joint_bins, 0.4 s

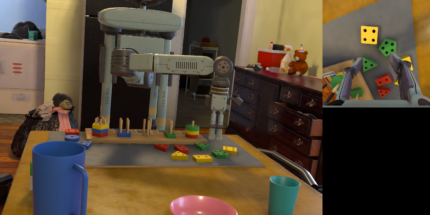R joints 24 103 -85 98 -76 93 1, 681 231 83, -1 0 -100, 96 -27 -1, 70. Torso joints 561. Base. Camera 2036 -239 451, -96 19 -20, 17 98 8

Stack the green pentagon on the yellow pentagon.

114 120 118 101 118 125 96 150 128 128 128 128
